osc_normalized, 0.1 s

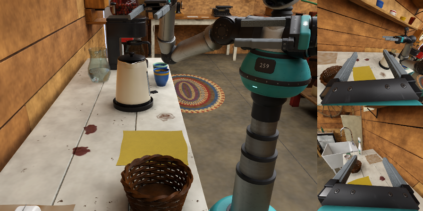R 342 -300 413, 92 34 -22, 34 -94 -5, 80. L 356 45 402, 32 -95 -7, -87 -32 37, 80. Camera 984 353 507, -68 -62 -40, -68 74 0

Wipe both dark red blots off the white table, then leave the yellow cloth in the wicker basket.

[0.046, 0.074, -0.114, -0.052, 0.102, 0.021, -1.00, 0.000, 0.000, 0.000, 0.000, 0.000, 0.000, -1.00]
